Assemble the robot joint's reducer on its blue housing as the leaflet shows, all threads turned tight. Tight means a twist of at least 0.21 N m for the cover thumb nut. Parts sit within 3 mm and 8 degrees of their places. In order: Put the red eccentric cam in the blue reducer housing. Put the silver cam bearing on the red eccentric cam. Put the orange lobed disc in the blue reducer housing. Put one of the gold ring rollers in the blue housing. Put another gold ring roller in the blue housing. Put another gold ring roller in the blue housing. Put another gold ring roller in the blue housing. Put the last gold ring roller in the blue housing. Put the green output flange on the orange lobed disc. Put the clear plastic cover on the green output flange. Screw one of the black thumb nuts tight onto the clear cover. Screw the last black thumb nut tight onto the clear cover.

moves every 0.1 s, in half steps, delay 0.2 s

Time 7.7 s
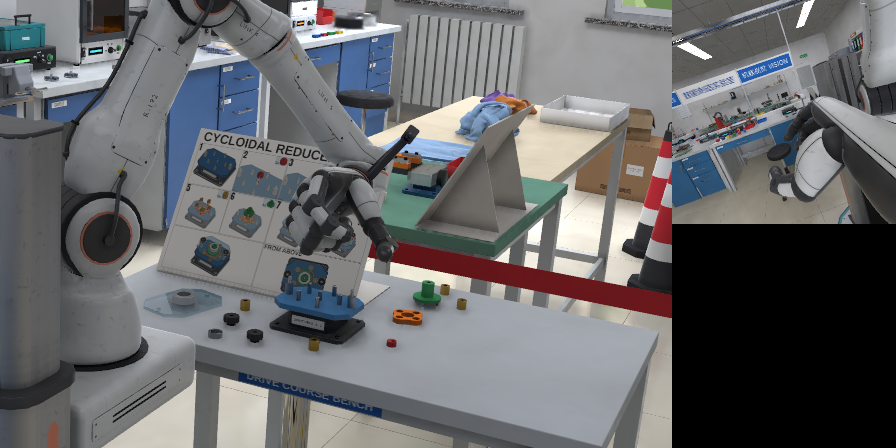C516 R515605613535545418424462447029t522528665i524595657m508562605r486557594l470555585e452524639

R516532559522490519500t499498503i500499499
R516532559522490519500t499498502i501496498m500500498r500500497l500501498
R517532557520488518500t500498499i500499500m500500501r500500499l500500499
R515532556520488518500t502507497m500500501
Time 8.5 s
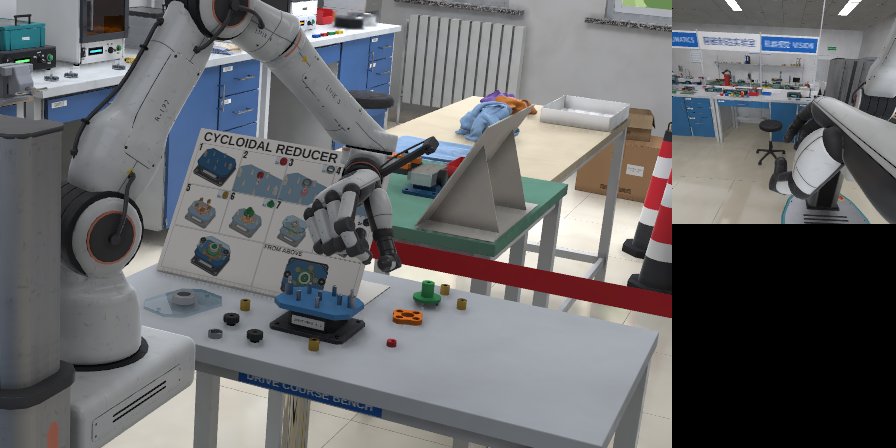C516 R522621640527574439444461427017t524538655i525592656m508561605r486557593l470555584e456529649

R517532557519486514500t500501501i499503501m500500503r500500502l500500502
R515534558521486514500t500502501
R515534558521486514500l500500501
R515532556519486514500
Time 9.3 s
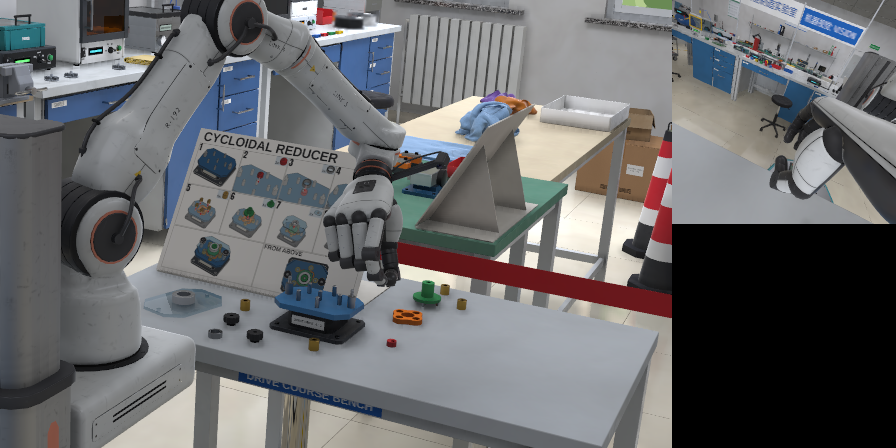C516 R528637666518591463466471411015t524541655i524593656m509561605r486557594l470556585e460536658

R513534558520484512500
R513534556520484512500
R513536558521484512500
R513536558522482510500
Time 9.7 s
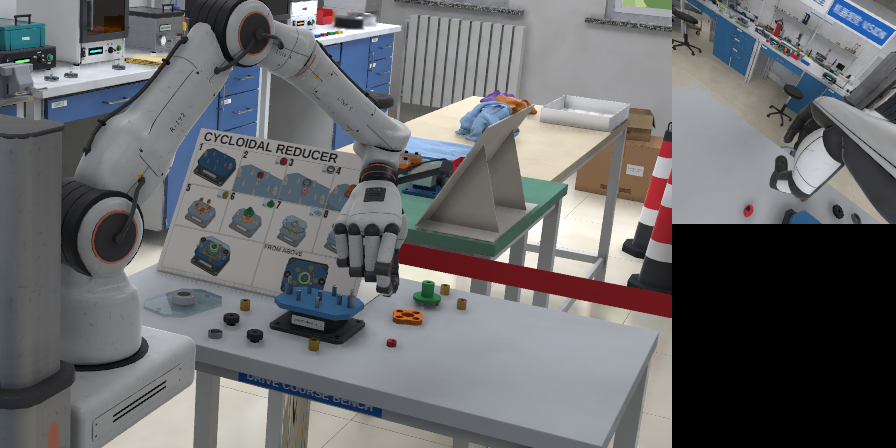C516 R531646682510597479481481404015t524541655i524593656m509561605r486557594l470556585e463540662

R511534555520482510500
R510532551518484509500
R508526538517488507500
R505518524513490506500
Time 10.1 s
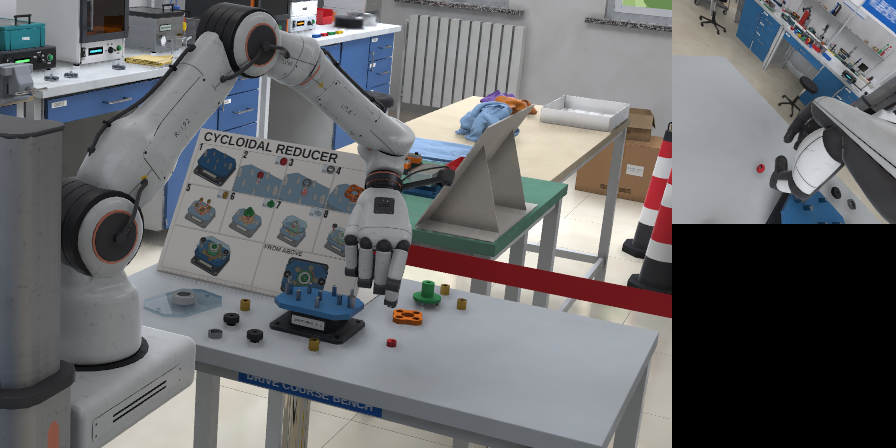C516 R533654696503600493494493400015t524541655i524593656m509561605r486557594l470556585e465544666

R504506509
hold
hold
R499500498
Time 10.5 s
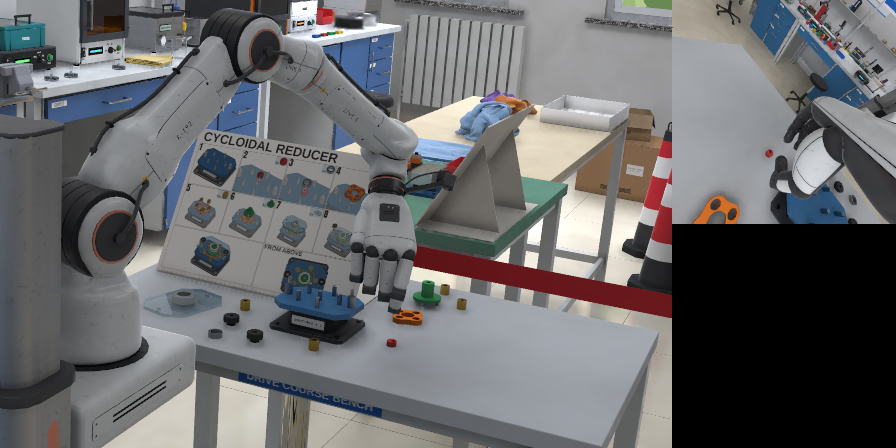C516 R534658701499600499500499400015t524541655i524593656m509561605r486557594l470556585e466547667

hold
hold
R498498499
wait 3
R499498498
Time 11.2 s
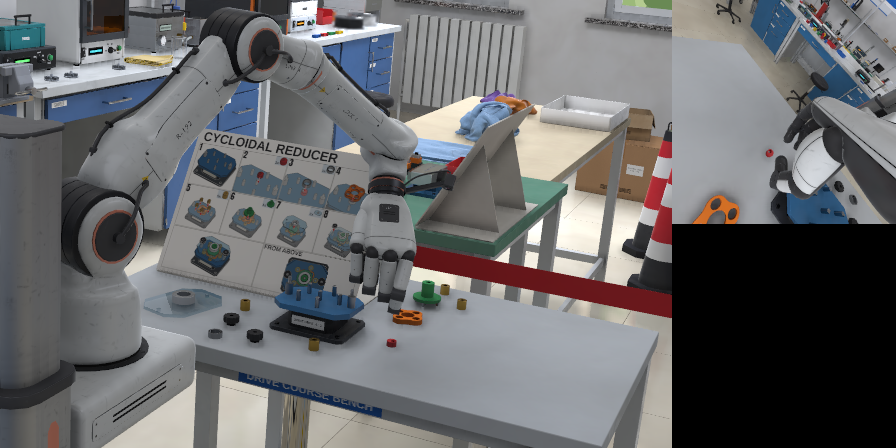C516 R534658701500600500500500400015t524541655i524593656m509561605r486557594l470556585e466546667

R499496498
hold
R499498498
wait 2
R500524492500504500500
R502550486500508500500
R503560482500510500500
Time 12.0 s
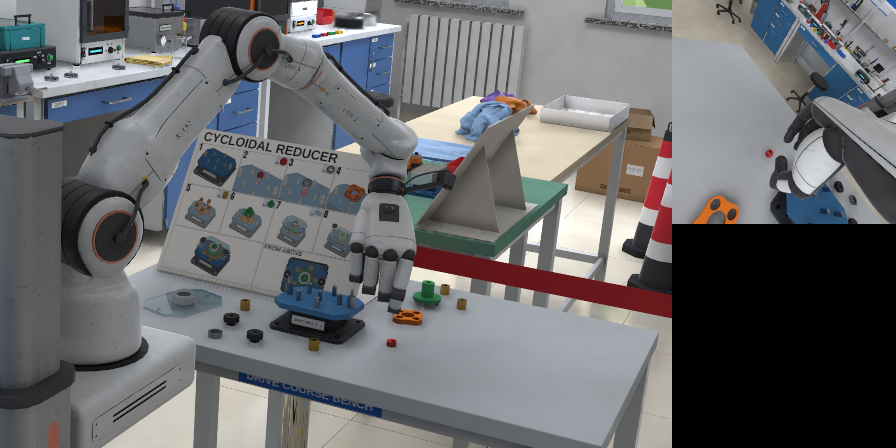C516 R534658701500600500500500400015t524541655i524593656m509561605r486557594l470556585e466546666

R502554486501508498500
R501542490
R499530496
R499512498502500501500
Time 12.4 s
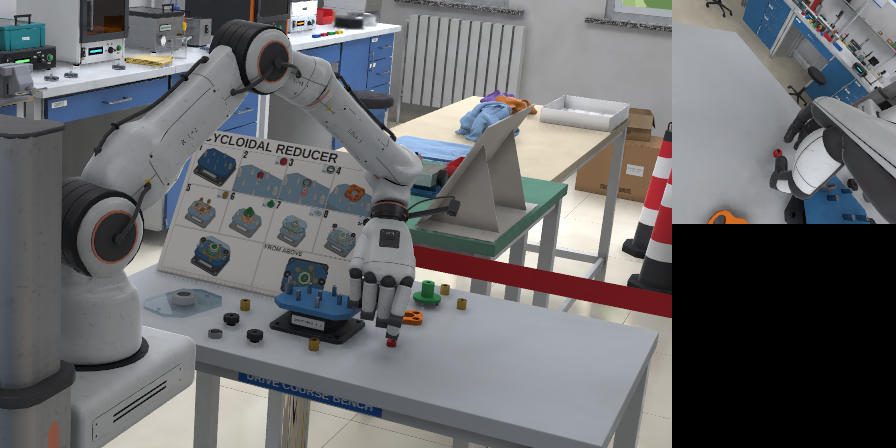C516 R535670698500600500494500400015t524541655i524593656m509561605r486557594l470556585e470551668

hold
hold
R498500499
hold
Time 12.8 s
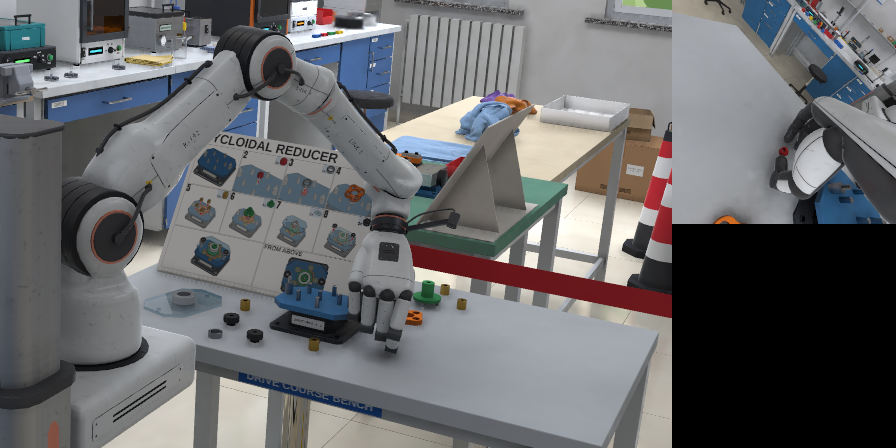C516 R535674697500600500493500400015t524541655i524593656m509561605r486557594l470556585e471553669

hold
R498496499500506500500t500503500i500498501
R498492499500510500500t500505500i500495501
R499490498500508500500
R499492498500506500500t500503500i501494500
Ri501494499
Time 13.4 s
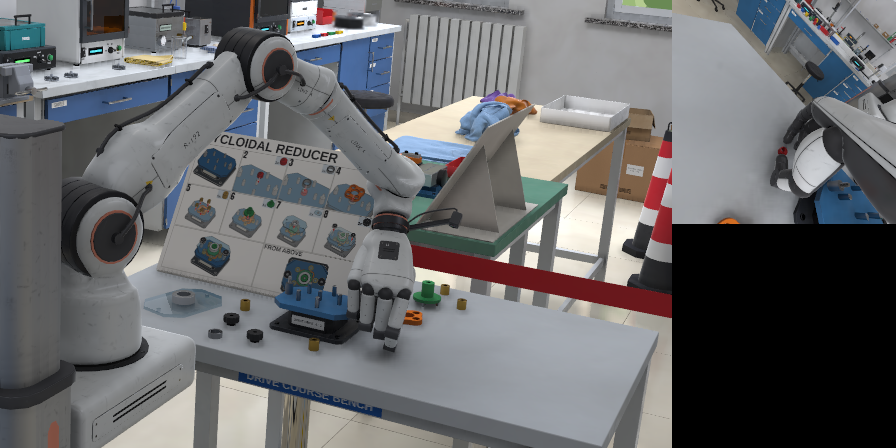C516 R535673698500600500489500401011t524543655i524591657m509561605r486557594l470556585e472553669

Rt500502500i501494499
Rt500502500i500494500
R498498499t500503500i500495500
Rt500504500i500495500
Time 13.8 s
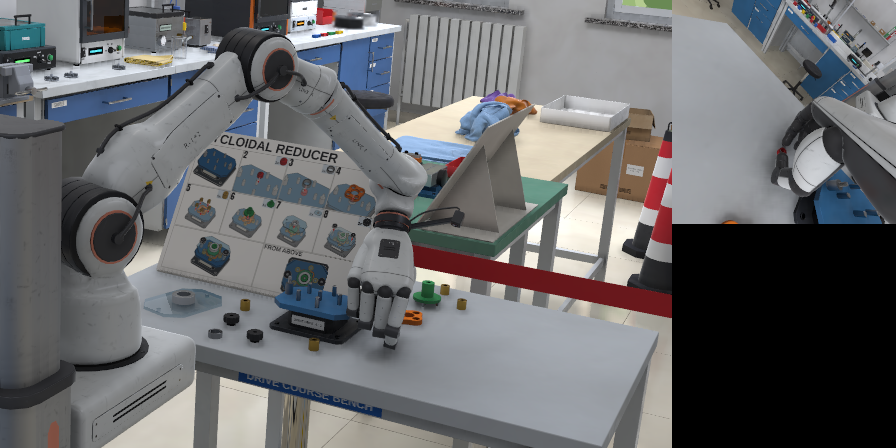C516 R535672697500600500487500401004t524547655i526584657m509561605r486557594l470556585e472553669

Rt500504500i501494500
Rt500500499i500498499
Rt501503498i501496497m500501498r500500497l501500498
R498496499m500500496r500500496l501500496
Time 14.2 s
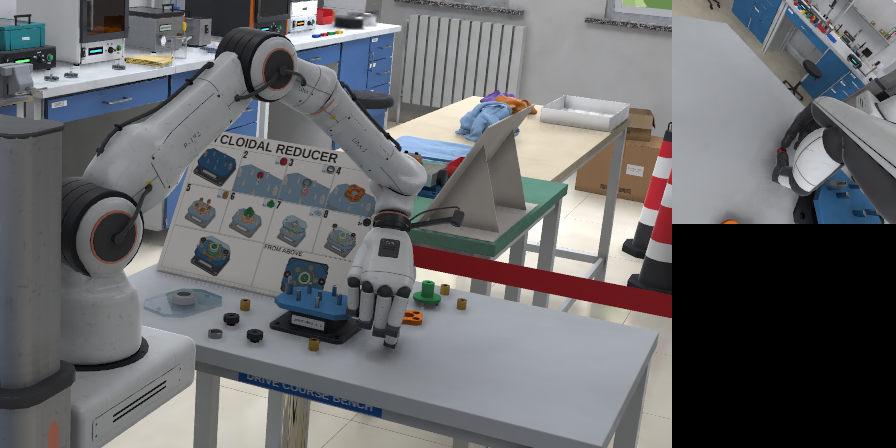C516 R535672697500600500487500401000t524549655i526581658m509561605r486557594l470556585e472553669

R498466499t501506498i501495498m500500495r500500496
R498432499500496500500i501494498m500500495r500500496l501501496
R494402500500486500500m500500495r500500496l501501496
R489394503500472500500t500507497i501494497m500500496r500500496
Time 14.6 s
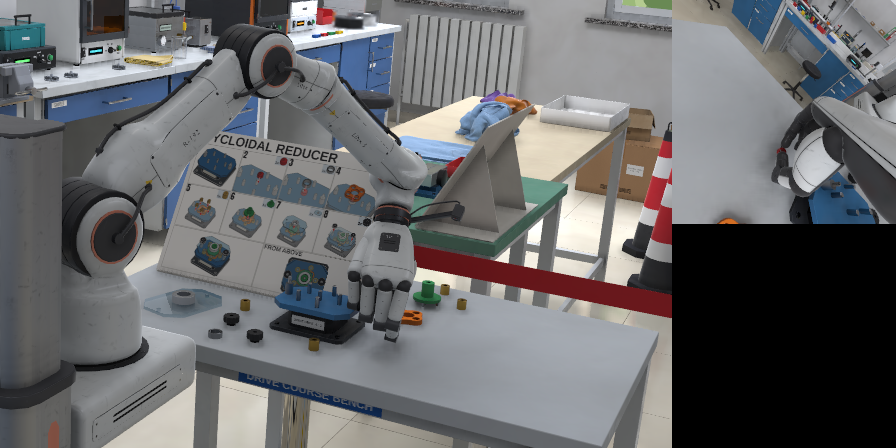C516 R535667698500600500487500401001t525549655i526580657m509562601r486557590l470556581e471552668

R486422506500456500500t500508496i501493496m500500496r500501496l500501497
R481460509500442500500i501492496m500500496r500501496l500501497
R478484510498438499500t501509496m500500496r500501496l500501497
R479490509498438499500m500500496r499501496l500501497
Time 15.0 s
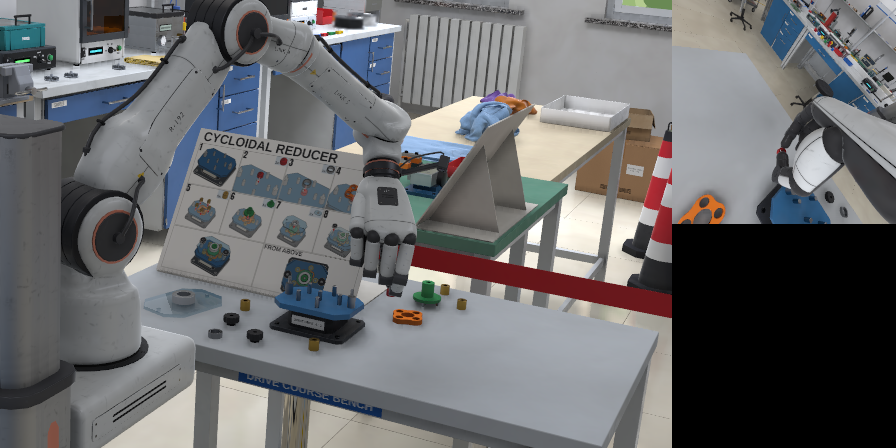C516 R533650698500600501508501400001t524549655i526580658m509562596r486557586l470557577e462540662

R479494509500436500500m500501497
R479494509501436498500m500502498r499502498l500501498
R479492509501436498500
R478492510501434498500
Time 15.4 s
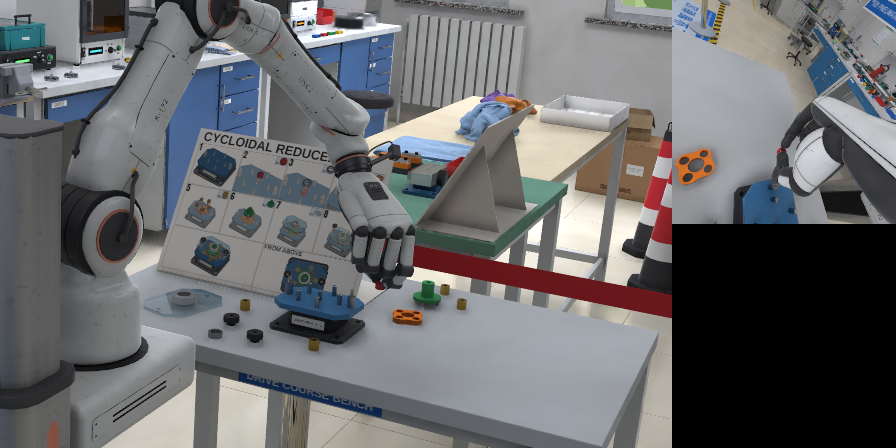C516 R528648701499600500559500419001t524549655i526580658m509562590r486558581l469559573e451531656

R481494509502436499500m500501499r500502499
R481494509502438501500
R479492509502438501500
R479494509502436501500
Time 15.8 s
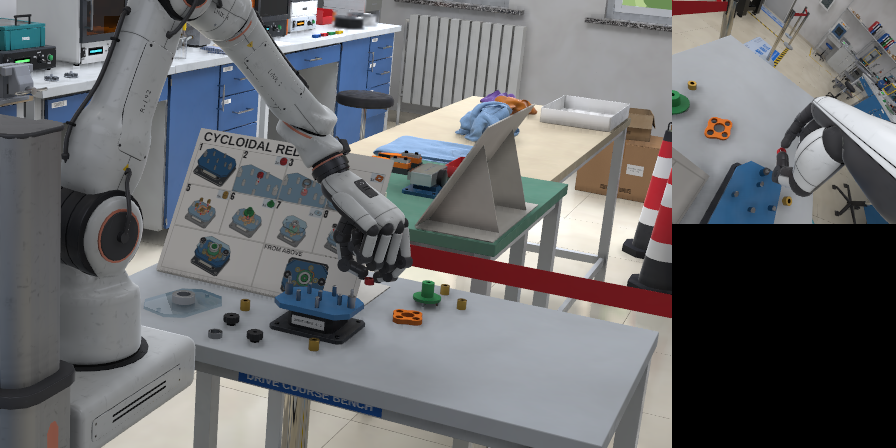C516 R523647704500600499591500458002t524549655i526580658m509564589r486560580l469559572e442524647

R479494509502436501500
R481494509502438499500
R481494509504438499500
R481494507504440501500
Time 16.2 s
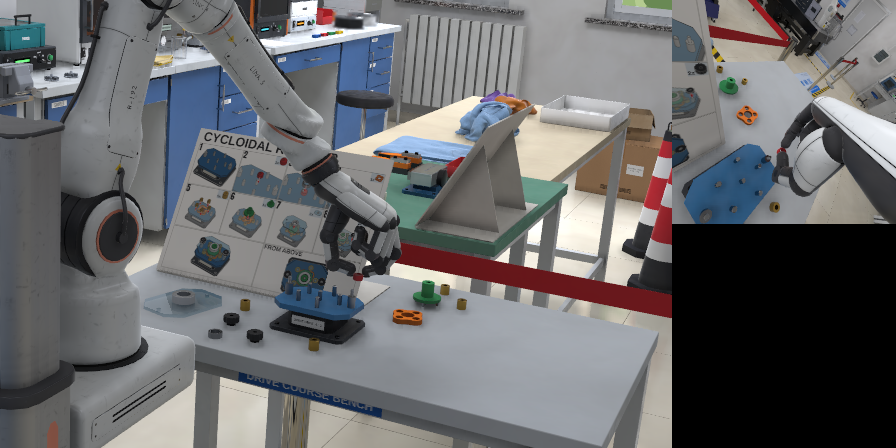C516 R519646706500600499600500506002t524549655i526580658m509564589r486561579l469559572e436519636

R486494506501454502500
R493494504502470501500
R495496503504476501500
R493498502503476503500
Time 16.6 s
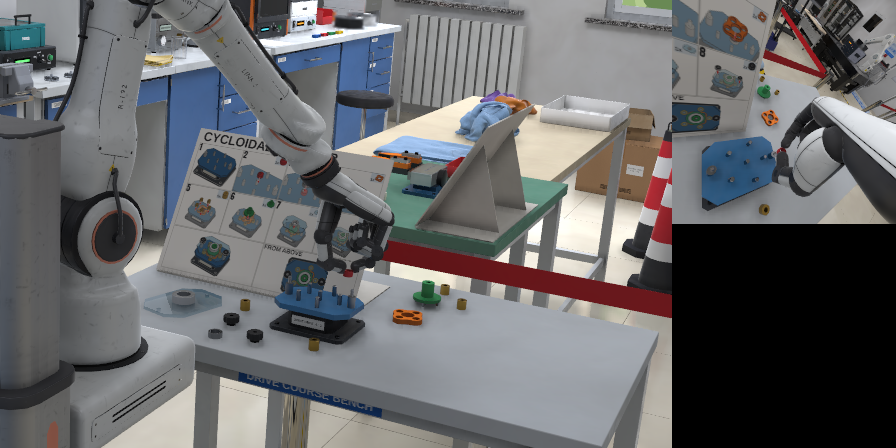C516 R515645708500600499590500545002t524549655i526580658m509564589r486561579l469559572e432518630

R493498502501476502500
R493498502502478501500
R493498502502482501500
R493498502502482501500
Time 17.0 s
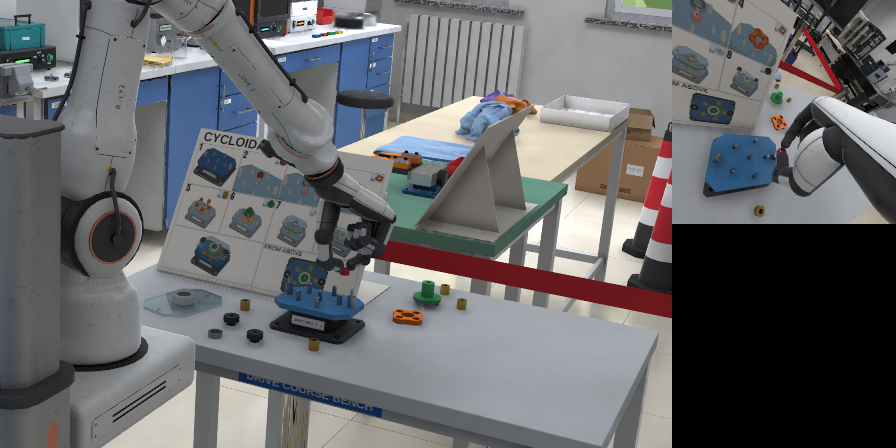C516 R514645709500600499581500559002t524549655i526580658m509564589r486561579l469559572e432518628

R493498504500480500500
R493498504500480500500
R493498504501482502500
R493496504501482502500
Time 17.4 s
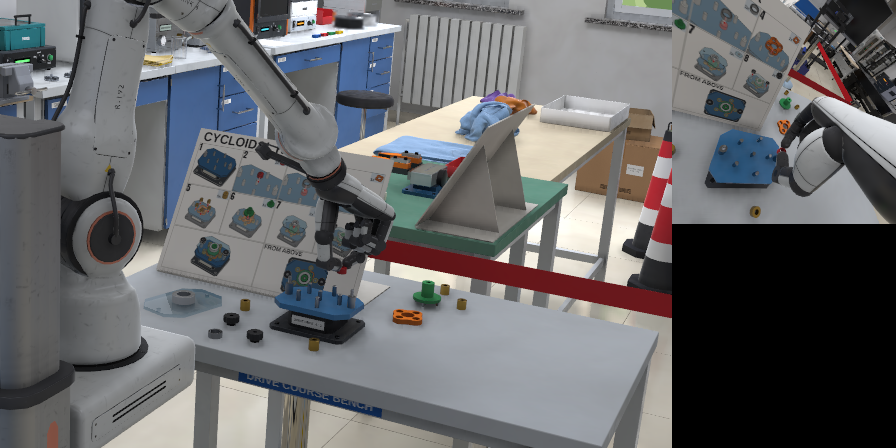C516 R513644710501600499570500572002t524549655i526580658m509564589r486561579l469559572e432517628

R493496504502476501500
R490496505502472501500
R490494505502468501500
R490494505502466501500
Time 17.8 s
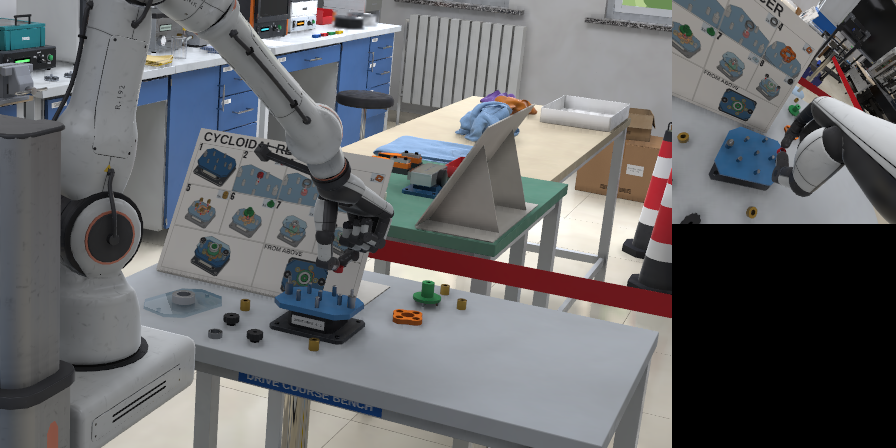C516 R511644710500600500557500582002t524549655i526580658m509564589r486561579l469559572e433518628

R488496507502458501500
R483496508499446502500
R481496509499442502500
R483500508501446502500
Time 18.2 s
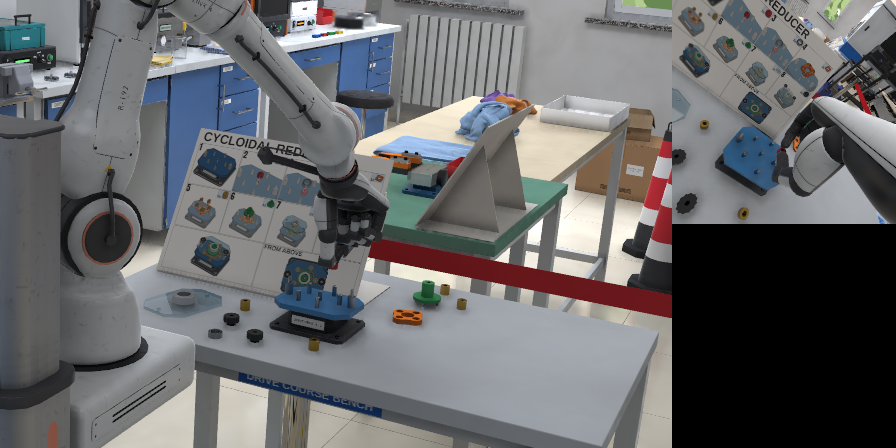C516 R508643712501600500530500595002t524549655i526580658m509564589r486561579l469559572e435518629

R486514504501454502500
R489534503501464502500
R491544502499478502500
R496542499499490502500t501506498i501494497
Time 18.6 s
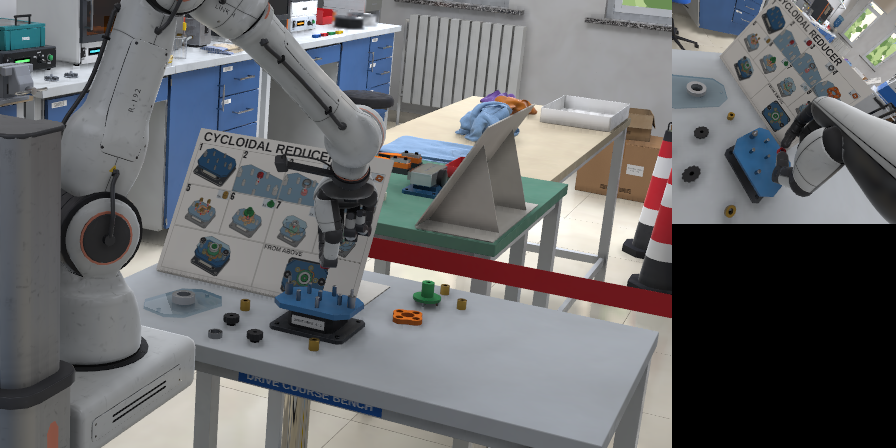C516 R505644714501600500496500600002t524549655i526580658m509564589r486561579l469559572e443520633

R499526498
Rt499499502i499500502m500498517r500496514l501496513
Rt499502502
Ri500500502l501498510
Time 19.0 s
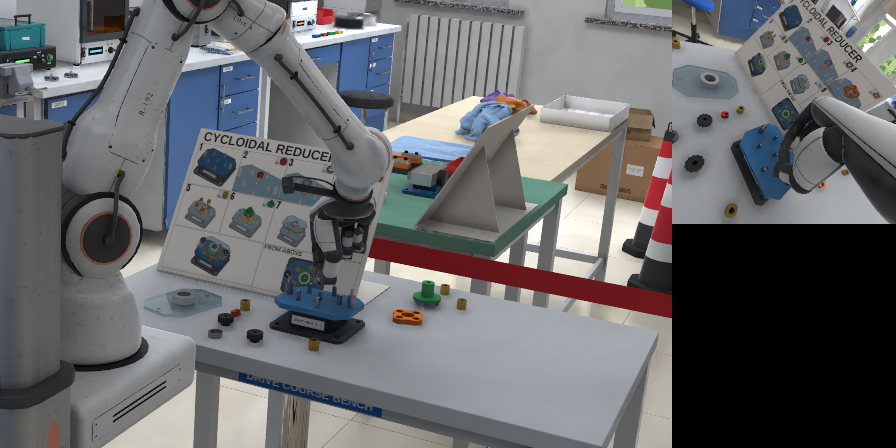C516 R505653714500600500485500599000t525556653i527573655m509564589r486561580l469559572e449523637

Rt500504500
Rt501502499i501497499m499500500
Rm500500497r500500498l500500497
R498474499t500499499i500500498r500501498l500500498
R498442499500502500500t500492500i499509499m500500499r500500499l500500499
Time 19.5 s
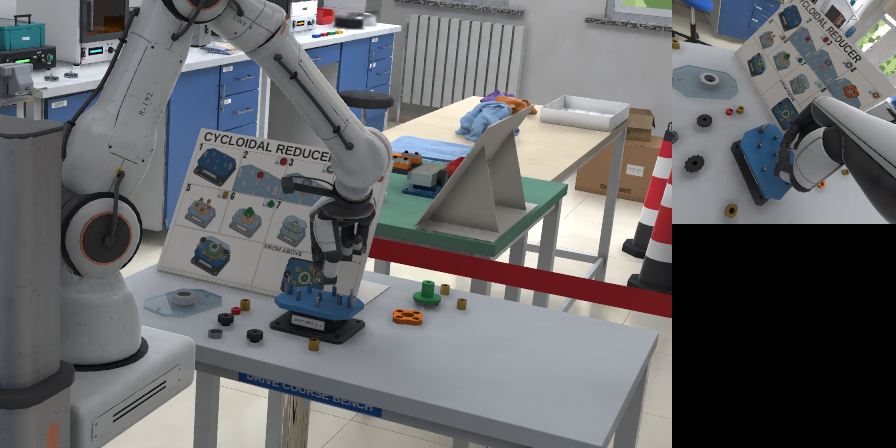C516 R504653714500600500485500599000t524557655i527575658m509562605r486557593l470555585e449523637

R489418501500514500500t500486502i498516500m500500502r500500502l500500502
R476408504500528500500t500486500i498516500
R465442507500542500500t500491500i498510500m500500502
R458492509498554499500
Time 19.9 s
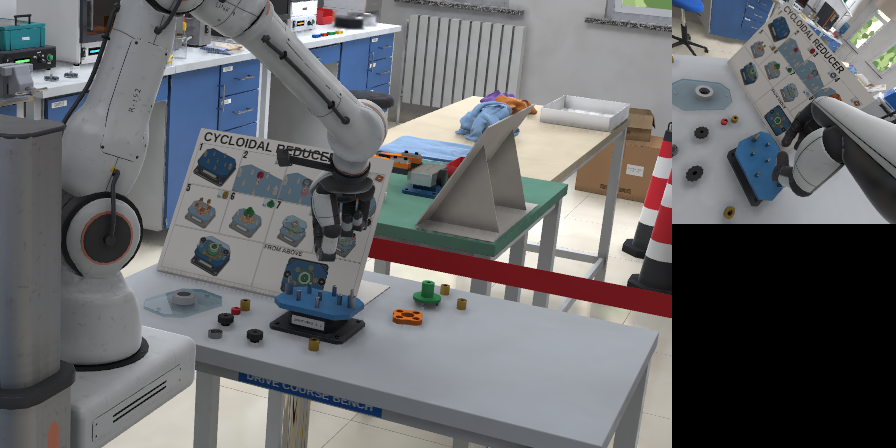C516 R503639715500600500493500600006t525547656i526586657m509562604r486557593l469555584e442520633

R460522507498552499500t500499500l501500500
R469522506500540500500
R476520504500530500500
R478520504498528499500
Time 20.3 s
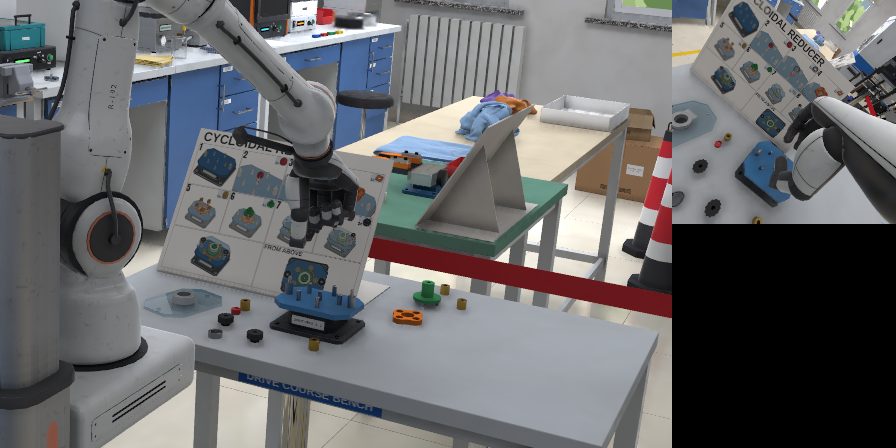C516 R495637717500600500529500596015t524540655i524592656m509562605r486557594l470555585e428517624

R478518504499526498500
R482514503501520498500
R487508501501516498500
R490508499500514500500
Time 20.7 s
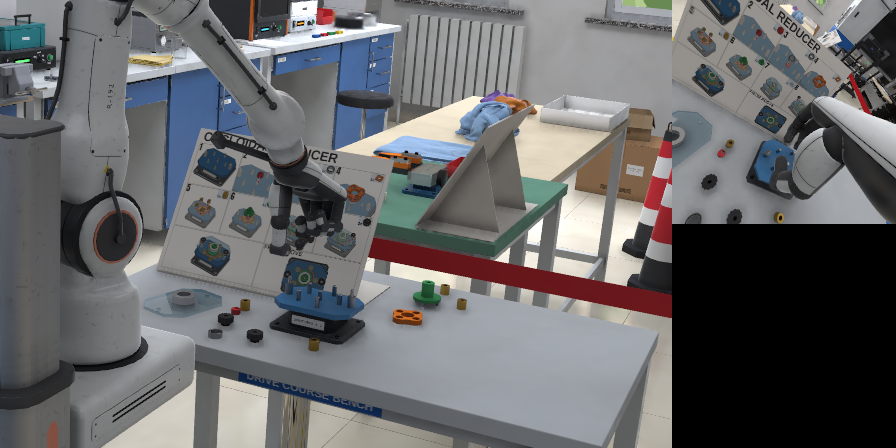C516 R490641718500600500549500587015t524541655i524592656m509562605r486557594l470555585e425517623

R489508501500514500500
R489510501500514500500
R489508501500514500500
R491508502500514500500
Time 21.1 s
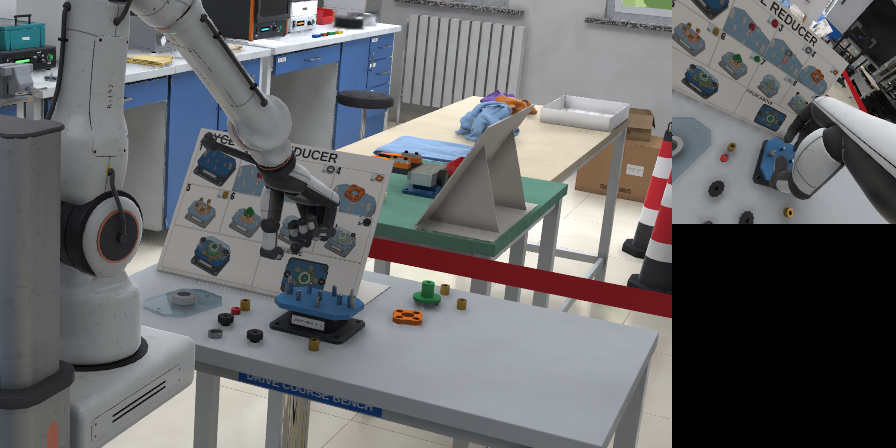C516 R488643718500600500557500582015t524541655i524592656m509562605r486557594l470555585e424516622

R491508502498514499500
R489508501498514499500
R487510501500516500500
R487512502501520498500
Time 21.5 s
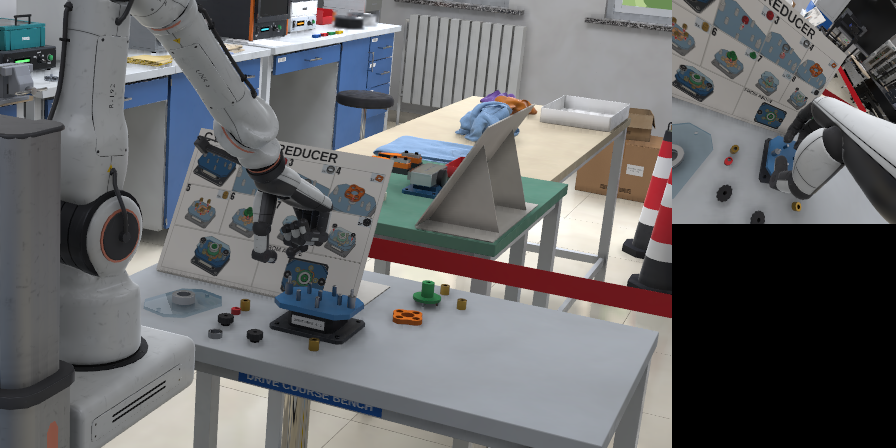C516 R485645719500600500566501575015t524541655i524592656m509562605r486557594l470555585e424516623

R486512504501522498500
R484510504501522498500
R484512504500522500500
R484514504500524500500
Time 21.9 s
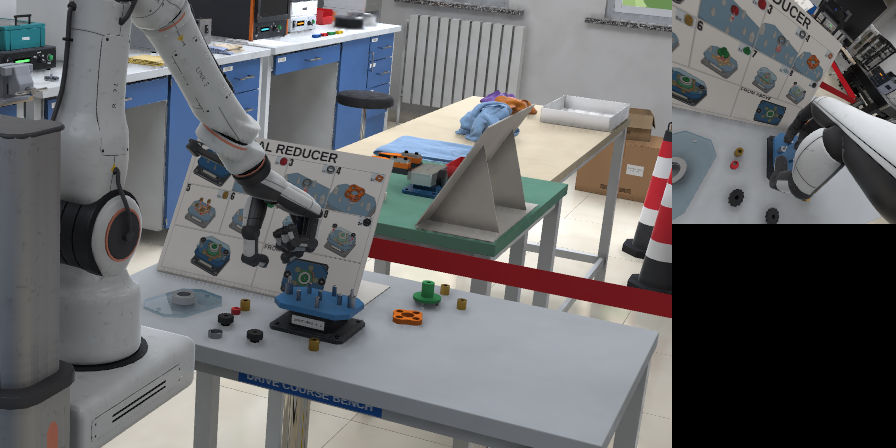C516 R482648720500600500577500564015t524541655i524592656m509562605r486557594l470555585e424517624

R473524507500536500500
R460534509500554500500
R455538510500558500500
R458536509498554499500
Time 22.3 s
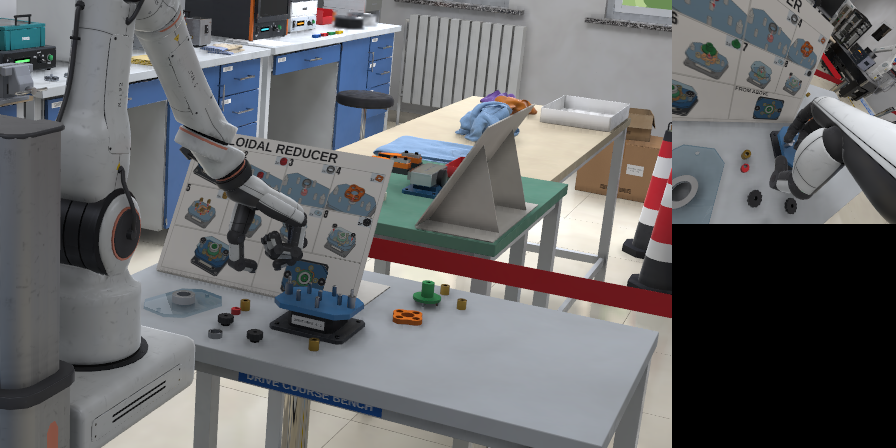C516 R477653721500600500590500543015t524541655i524592656m509562605r486557594l470555585e425517629

R465538507498546499500
R472542504498536499500
R481542501499522502500
R492538500499510502500
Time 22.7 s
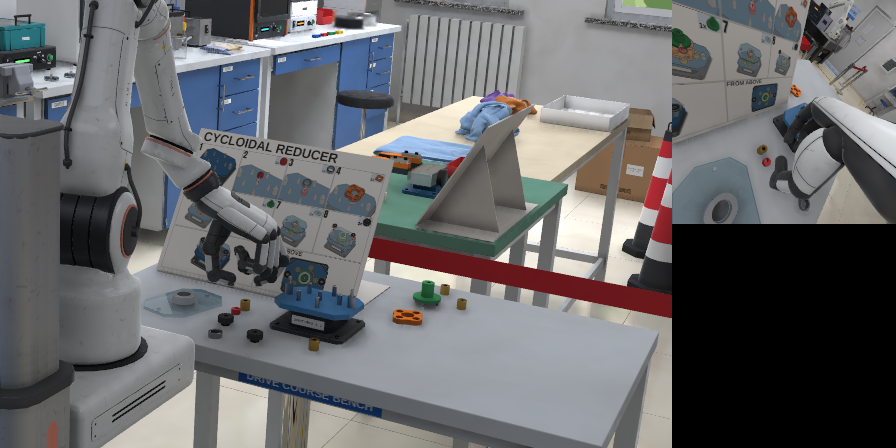C516 R469661723501600500600499505015t524541655i524592656m509562605r486557594l470555585e425521645

R498524499499504502500
hold
hold
hold
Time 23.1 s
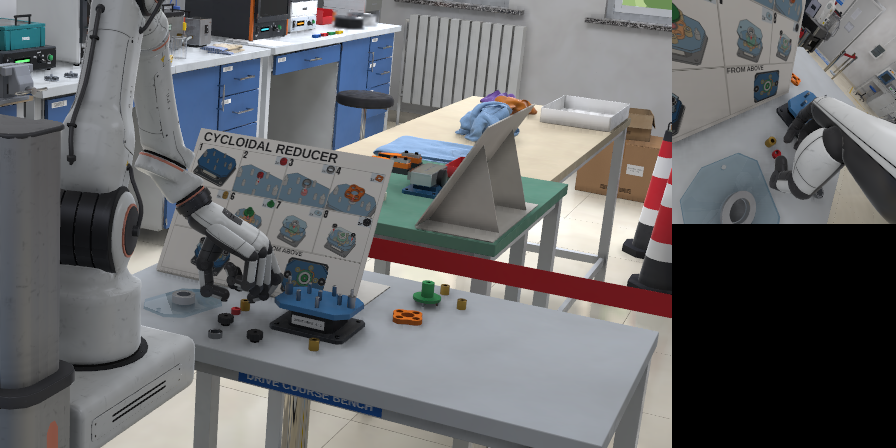C516 R467668724501600500600499497015t524541655i524592656m509562605r486557594l470555585e425524654

hold
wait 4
R500514500
R500528500
R500530500
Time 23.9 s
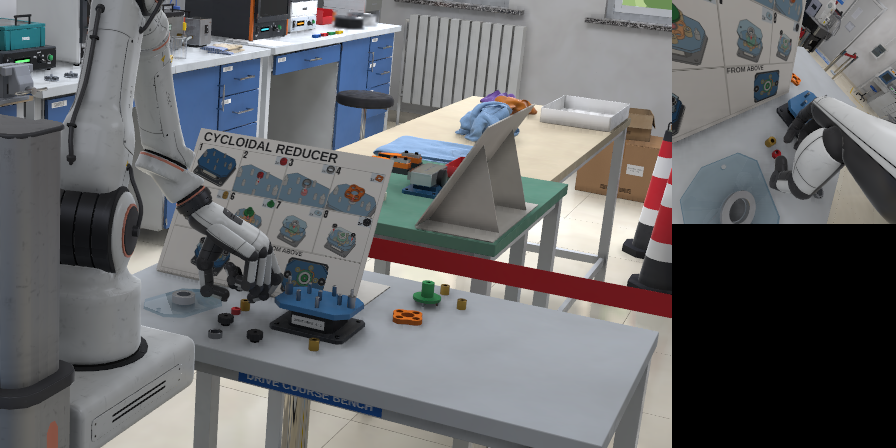C516 R467668723500600500600500497015t524541655i524592656m509562605r486557594l470555585e425524654

R501520498
R501510498
hold
hold
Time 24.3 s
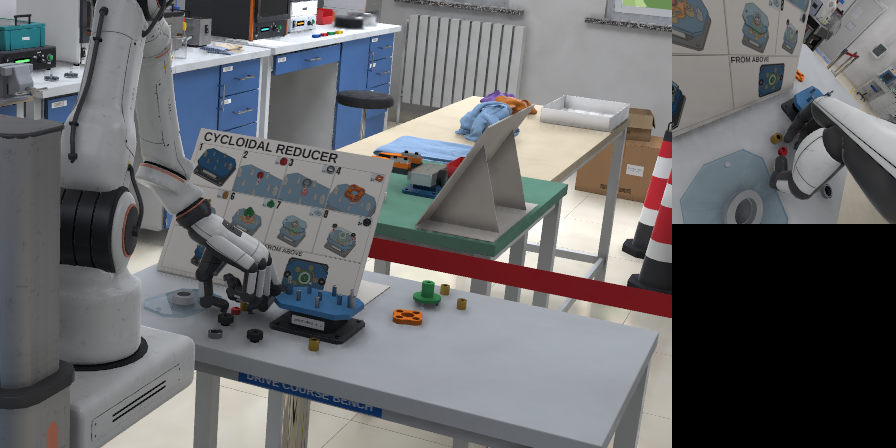C516 R467674724500600500600500497015t524541655i524592656m509562605r486557594l470555585e426526659

hold
Ri500501501
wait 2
R501496498t500505500i500496501
R501490496
Ri500495500
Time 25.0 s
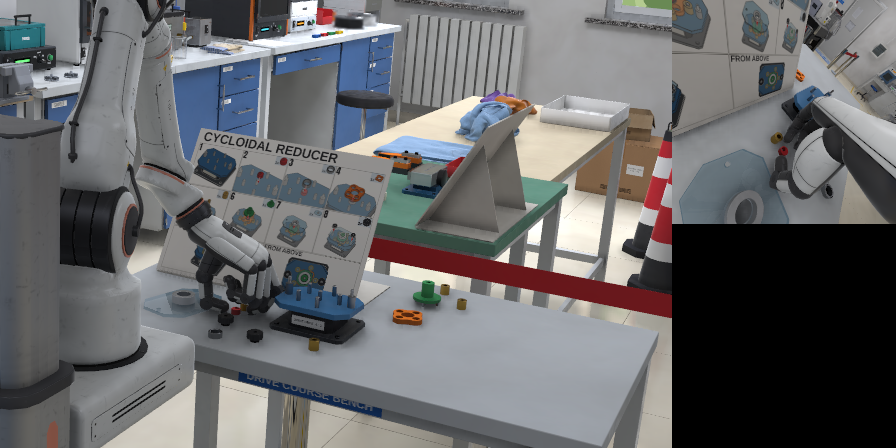C516 R467674724500600500600500497015t524541655i525592656m509562605r486557594l470555585e426526659

Rt500502500i501494500
Rt500502500
Rt500502500i501495500
Rt500503500i501494500
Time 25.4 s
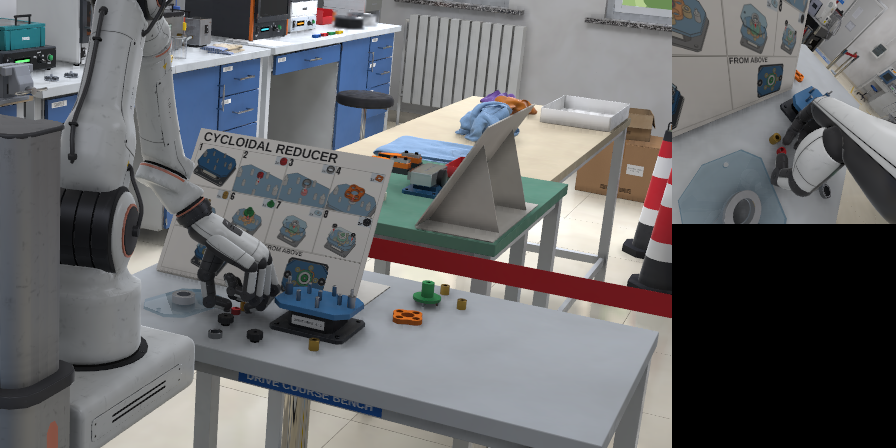C516 R467673723500600500600500497007t524546655i525586657m509562605r486557594l470555585e426526658

Rt500504500
Rt500504500i500494500
Rt500501499i500498498m500500499r500500499
Rt500503498i500497497m500500496r500501497l500501497
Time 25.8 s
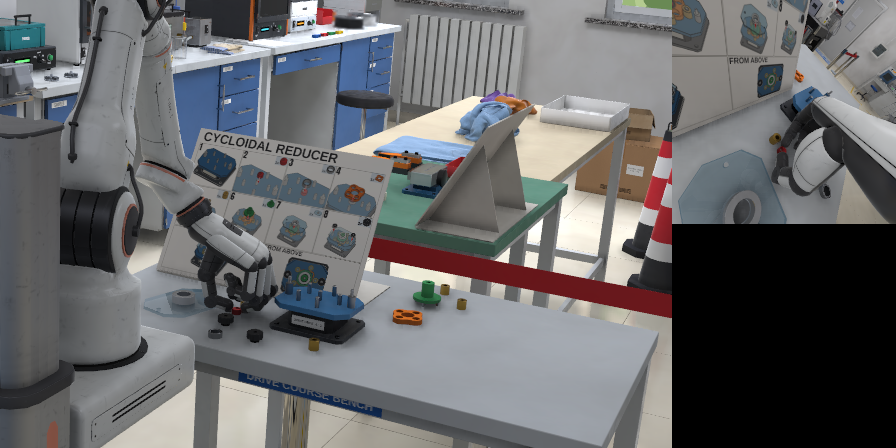C516 R467673723500600500600500497002t524548655i526581658m509562605r486557594l470555585e426526658

Rm500499495r500500496l500500496
R499494498t501505499i501495499m500500495r500500496
R501468498t501505499m500500496r500501496l500501497
R502436499
